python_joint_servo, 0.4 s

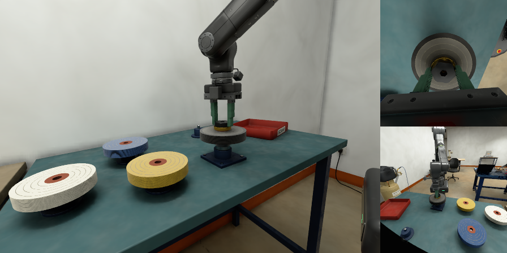R joints -11 31 93 0 56 -79, 516 21 130, 0 0 -100, -100 0 0, 48. Torso joints 443. Camera 201 490 243, 69 -69 -22, -72 -69 -5
arm.servo_j([-0.190, 0.546, 1.621, -0.002, 0.972, -1.379])
arm.gripper.move(0.048)
torso.move(0.443)

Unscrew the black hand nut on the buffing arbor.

arm.servo_j([-0.189, 0.546, 1.621, 0.000, 0.972, -2.272])
arm.gripper.move(0.038)
